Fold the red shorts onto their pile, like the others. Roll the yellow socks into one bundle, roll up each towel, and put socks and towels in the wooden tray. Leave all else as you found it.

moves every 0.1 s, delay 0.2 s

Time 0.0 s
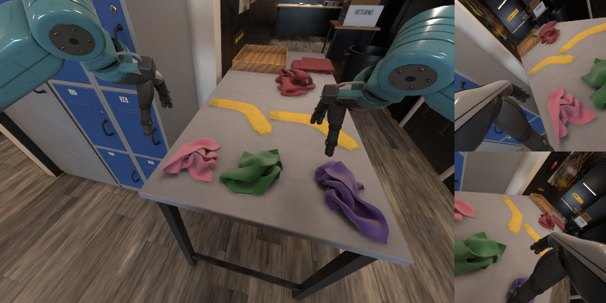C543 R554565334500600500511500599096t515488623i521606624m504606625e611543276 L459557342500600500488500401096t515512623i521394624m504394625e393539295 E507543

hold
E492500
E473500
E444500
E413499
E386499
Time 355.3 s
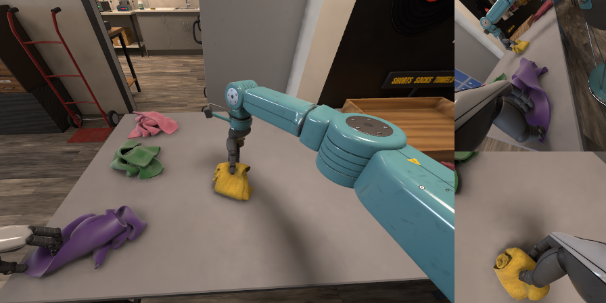C543 R503604342494567426505574567013t515531625i521560626m504559626e549548303 L394612284500600500423501436042t515481625i521425625m504425625e367540204 E500543

Lm500505500
Lt500495500i500505500m500505500
L499503499i500505500m500505500
Lt500497500i500505500m500505500
Lt500495500i500505500m500505500
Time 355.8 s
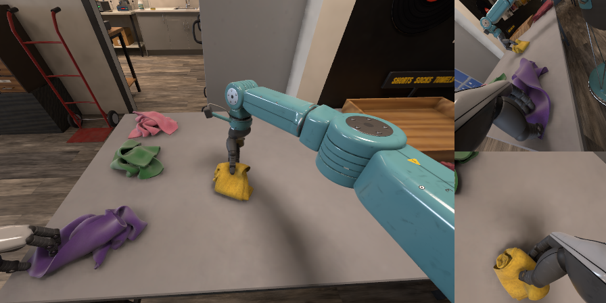C543 R503604342494567426505574567013t515531625i521560626m504559626e549548303 L394612284500600501423501436030t515476625i521430625m504431625e367540204 E500543

Lt500495500i500505500m500505500
L500502500t500495500i500506500m500505500
Lt500495500i500506500m500505500
Lt500495500i500506500m500505500
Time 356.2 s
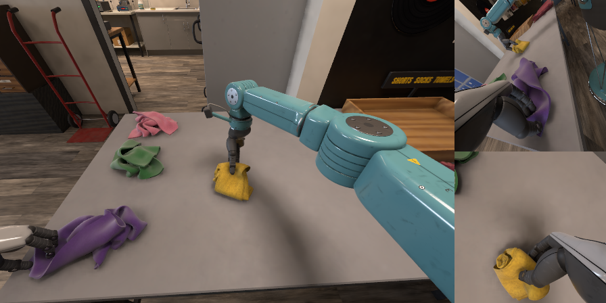C543 R503604342494567426505574567013t515531625i521560626m504559626e549548303 L394612284500600500423501436020t515471625i521436626m504437625e367540204 E500543

L499503499t500495500i500506500m500504500
Lt500495500i500506500m500505501
Lt500494499i500507499m500504500
Lt500494500i500507500m500505500
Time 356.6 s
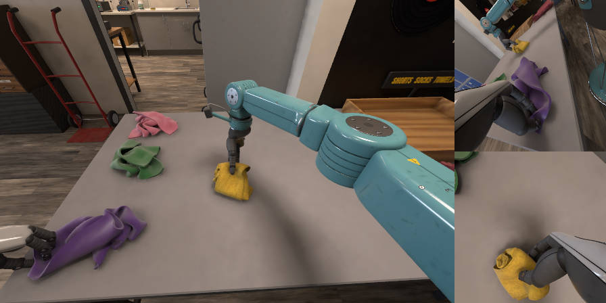C543 R503604342494567426505574567013t515531625i521560626m504559626e549548303 L394612284500600501423501436009t515466625i521443626m504442625e367540204 E500543

L500503500t500494499i500507499m500506499
Lt500498499i500502499
L499503499499501500500m500506499
L499503499t500489497i500508497m500503498
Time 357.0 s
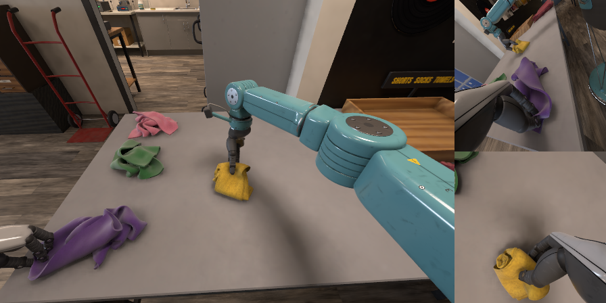C543 R503604342494567426505574567013t515531625i521560626m504559626e549548303 L394612284500600501423501436005t515466626i521446626m504446626e367540204 E500543

Lt502477492i499516494m500506496
Lt503466485i498523490m501509494
Lt504464483i497524488m501511494
hold
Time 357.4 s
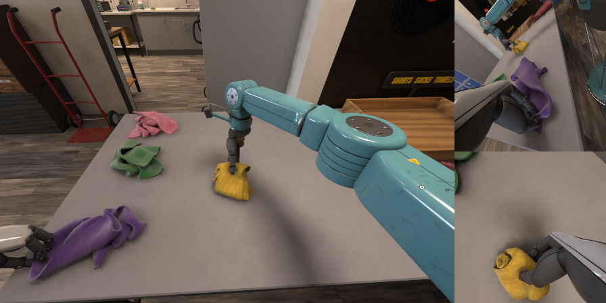C543 R503604342494567426505574567013t515531625i521560626m504559626e549548303 L394612284500600500422500437003t515465625i522447626m504447625e367540205 E500543

hold
L500494500
L501484501501500499500
L503473503502499498500
L504465504502499498500
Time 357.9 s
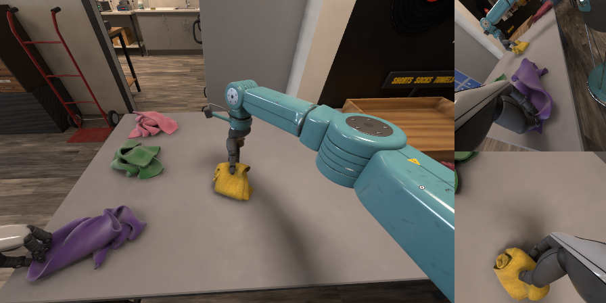C543 R503604342494567426505574567013t515531625i521560626m504559626e549548303 L394610284501600500422500437002t515464625i521447626m504447625e367540204 E500543

L505461505502500497500
L505461506503500497500
L506462506504500496500
L507463506504500495500
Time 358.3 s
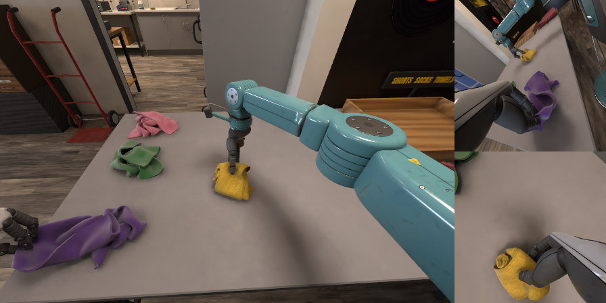C543 R503604342494567426505574567013t515531625i521560626m504559626e549548303 L396592286505600504423506437002t515464625i521447626m504447625e369539201 E500543

L508463507504500495500e499505503
L509463508504500495500e498506506
L509463509504500494500
L510464510505500493500
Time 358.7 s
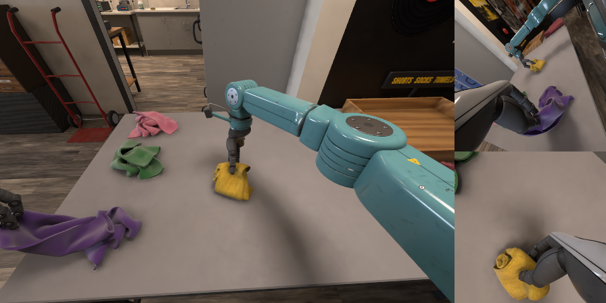C543 R503604342494567426505574567013t515531625i521560626m504559626e549548303 L400576289512599510424515437002t515464625i521447626m504447625e368540202 E500543

L511465510506500493500
L512465510506500493500
L512465511506500493500t504466484
L512466511506500493500
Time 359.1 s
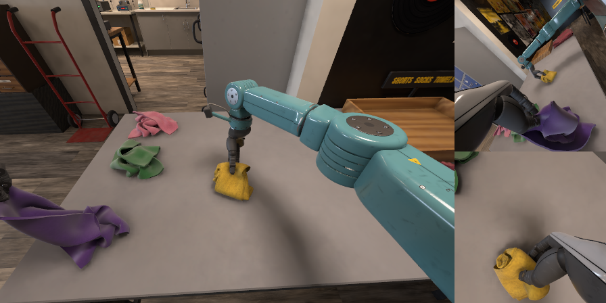C543 R503604342494567426505574567013t515531625i521560626m504559626e549548303 L405560294521596518426528439002t515464625i521447626m504447625e367541206 E500543

L513466511506500493500
L513465510505500492500
L514466510505500492500
L514466510506500493500
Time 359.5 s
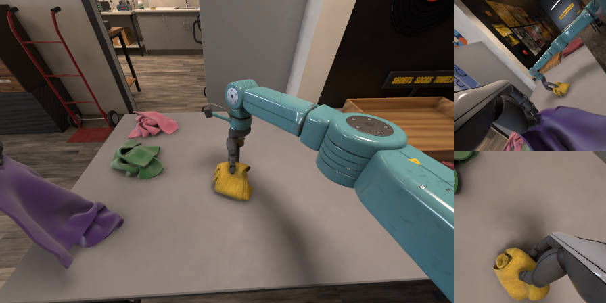C543 R503604342494567426505574567013t515531625i521560626m504559626e549548303 L411545299531592525429540442002t515463624i521446626m504447625e365540212 E500543

L514466510506500493500
L515466510506500493500
L515467510506499493500
L516467510506499493500
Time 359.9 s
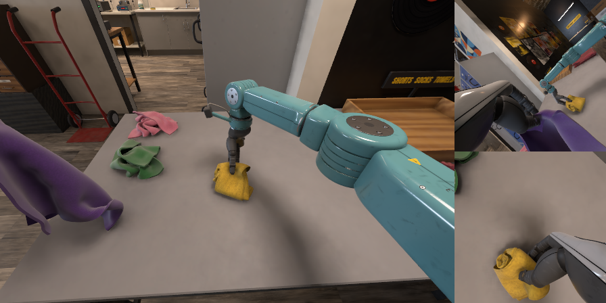C543 R503604342494567426505574567013t515531625i521560626m504559626e549548303 L417529304540585533434552446002t515463624i521446626m504447626e364539219 E500543

L517467510506499493500
L517468511506499493500
L517468511506499493500
L517468510507499493500
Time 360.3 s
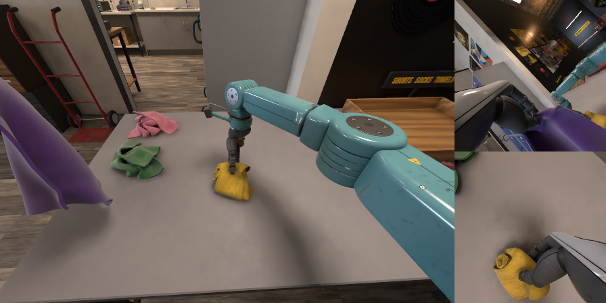C543 R503604342494567426505574567013t515531625i521560626m504559626e549548303 L424517308547579539440561449002t515463624i521446626m504447626e364538226 E500543

L518468510507499492500
L518470510506499493500
L515475508505499494500
L511482506504499495500
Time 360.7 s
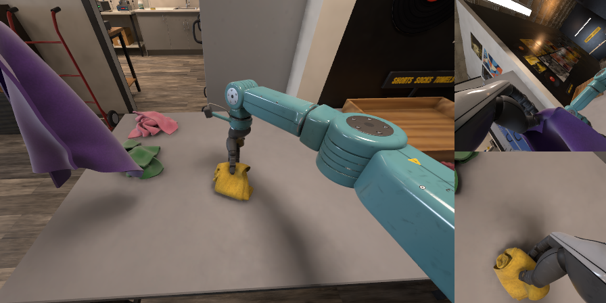C543 R503604342494567426505574567013t515531625i521560626m504559626e549548303 L433501313555569548448573455002t515463624i521446626m504446626e364535238 E500543

L506491503
hold
hold
L500500500
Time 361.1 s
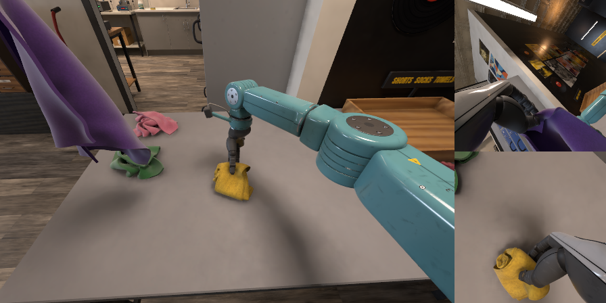C543 R503604342494567426505574567013t515531625i521560626m504559626e549548303 L436496315557565550452576457002t515463624i521446627m504446626e365534242 E500543

hold
hold
hold
hold
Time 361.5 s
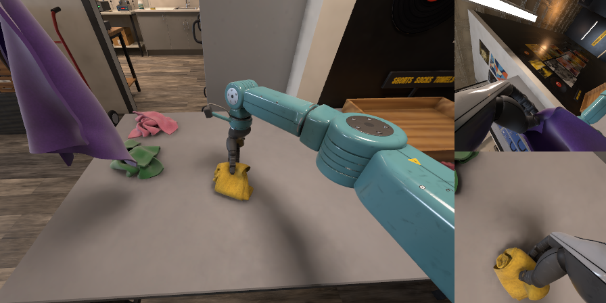C543 R503604342494567426505574567013t515531625i521560626m504559626e549548303 L436496315557565550452576457002t515463624i521446627m504446626e365534242 E500543

hold
hold
hold
hold
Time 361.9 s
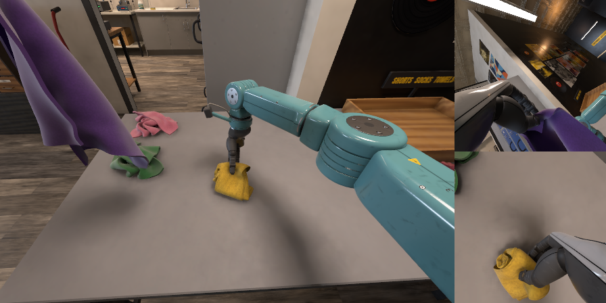C543 R503604342494567426505574567013t515531625i521560626m504559626e549548303 L436496315557565550452576457002t515463624i521446627m504446626e365534242 E500543

hold
hold
hold
hold
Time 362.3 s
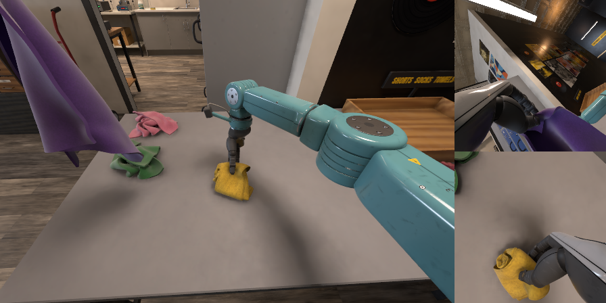C543 R503604342494567426505574567013t515531625i521560626m504559626e549548303 L436496315557565550452576457002t515463624i521446627m504446626e365534242 E500543

hold
hold
hold
hold
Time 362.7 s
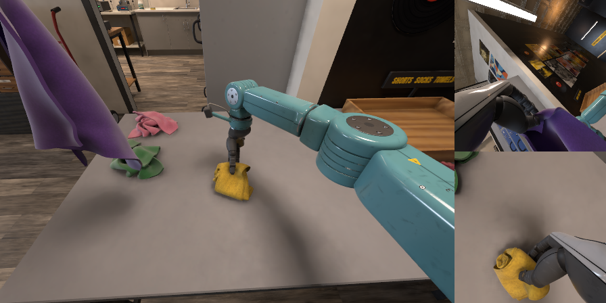C543 R503604342494567426505574567013t515531625i521560626m504559626e549548303 L436496315557565550452576457002t515463624i521446627m504446626e365534242 E500543

hold
hold
hold
hold
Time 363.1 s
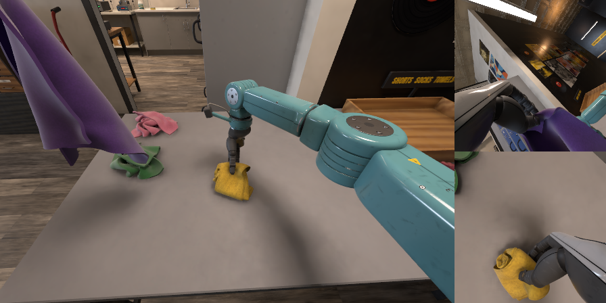C543 R503604342494567426505574567013t515531625i521560626m504559626e549548303 L436496315557565550452576457002t515463624i521446627m504446626e365534242 E500543

hold
hold
hold
hold
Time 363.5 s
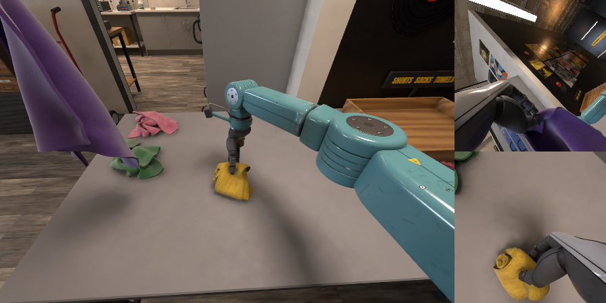C543 R503604342494567426505574567013t515531625i521560626m504559626e549548303 L436496315557565550452576457002t515463624i521446627m504446626e365534242 E500543

hold
hold
hold
hold
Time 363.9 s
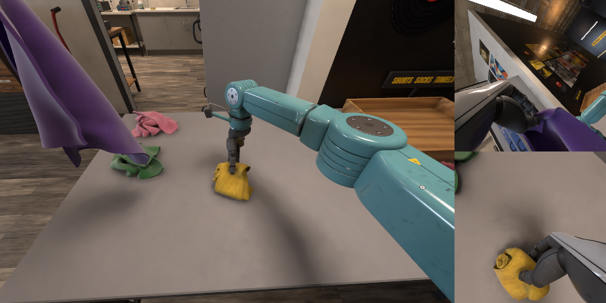C543 R503604342494567426505574567013t515531625i521560626m504559626e549548303 L436496315557565550452576457002t515463624i521446627m504446626e365534242 E500543

hold
hold
hold
hold
